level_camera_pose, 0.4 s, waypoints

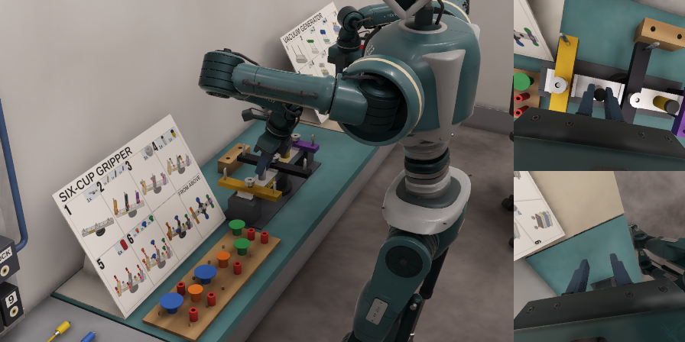R 260 855 1947, 1 100 0, 79 0 -61, 39. L 11 923 1596, -30 94 17, 48 0 88, 19. Base. Camera 1027, 0 50 86, 100 0 0
R565714737501600500579500439039 L503731649470594517548500588019 B500500500

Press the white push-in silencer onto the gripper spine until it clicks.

L503731649471594517548500588033
